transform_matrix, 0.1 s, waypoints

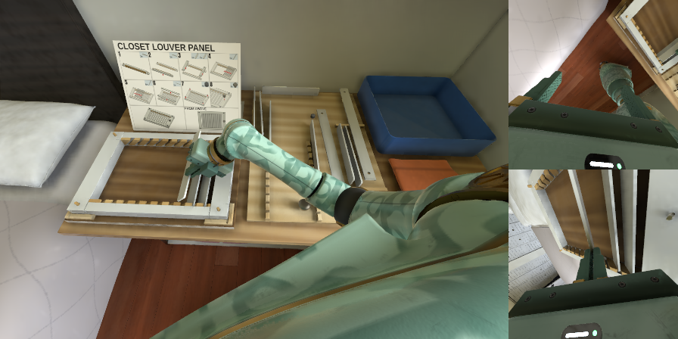R 495 -31 885, 35 62 -70, -35 -61 -71, 4. L 392 413 1247, 0 0 -100, 0 -100 0, 110. Base. Head -28 56. Camera 118 -33 1393, 49 -26 -83, -47 -88 0
right matrix: 0.868 -0.350 0.352 0.495 -0.497 -0.606 0.621 -0.031 -0.004 -0.714 -0.700 0.885; gripper: 0.004
left matrix: 1.000 0.000 -0.002 0.392 0.000 -1.000 0.002 0.413 -0.002 -0.002 -1.000 1.247; gripper: 0.110
base: 0.000 0.000 0.000
head: -0.488 0.978

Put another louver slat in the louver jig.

right matrix: 0.866 -0.349 0.359 0.495 -0.500 -0.603 0.621 -0.031 0.000 -0.717 -0.697 0.872; gripper: 0.000
left matrix: 1.000 0.000 -0.001 0.392 0.000 -1.000 0.000 0.413 -0.001 0.000 -1.000 1.248
base: 0.000 0.000 -0.001
head: -0.481 0.976
